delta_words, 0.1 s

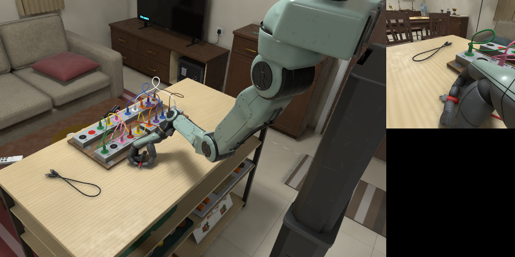R -150 933 991, -7 84 -54, -100 -3 9, 4, tips 24 39 128, 25 71 131, 8 53 90, -14 49 79. Base. Camera 931, 5 58 81, 100 -9 0

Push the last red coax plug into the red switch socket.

R down 6 near 1 tipnear 1 close 3t498502501i500495500m500500500r500501499 B500500500
